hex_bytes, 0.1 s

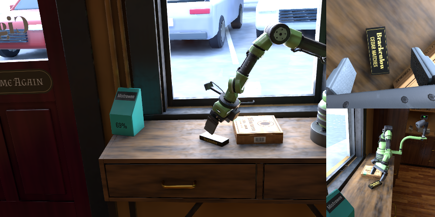R 162 498 1183, -29 88 38, 68 -9 73, 94. Camera 575, -2 34 94, 100 7 0

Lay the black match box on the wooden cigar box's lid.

8077F180C81A7F9803000
